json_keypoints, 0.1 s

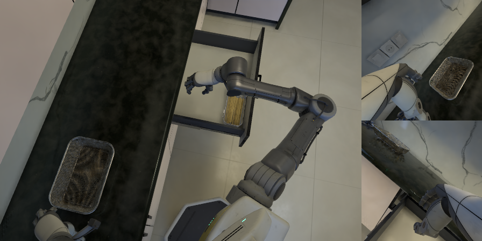R 458 -487 887, 12 5 -99, 88 46 13, 45, tips 14 24 134, 25 87 136, 6 84 135, -12 84 132. L 482 197 1139, 0 0 -100, -100 0 0, 104, tips 9 10 133, 25 -112 135, 6 -113 135, -11 -113 131. Base. Camera 205 29 2004, 20 -30 -93, -83 -56 0
{"right": {"points": [443.8, -493.3, 1005.8, 429.4, -502.1, 882.6, 486.9, -472.1, 891.1], "thumb": [14.2, 24.0, 134.1], "index": [24.8, 86.9, 135.7], "middle": [6.5, 84.3, 135.3], "ring": [-11.6, 83.7, 131.7]}, "left": {"points": [482.4, 196.9, 1259.3, 420.2, 196.8, 1139.5, 543.9, 196.9, 1139.1], "thumb": [8.8, 9.9, 133.1], "index": [24.9, -112.5, 134.8], "middle": [6.5, -112.6, 135.3], "ring": [-11.4, -113.3, 131.3]}, "base": [0.0, 0.0, 0.000]}

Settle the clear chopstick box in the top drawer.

{"right": {"points": [421.6, -530.3, 981.4, 397.4, -544.4, 860.3, 454.4, -513.4, 862.7], "thumb": [14.6, 24.0, 134.2], "middle": [6.6, 84.2, 135.0], "ring": [-12.1, 83.6, 131.2]}, "left": {"points": [482.6, 197.0, 1259.2, 420.4, 196.9, 1139.3, 544.1, 196.9, 1139.0]}, "base": [0.0, 0.1, 0.000]}
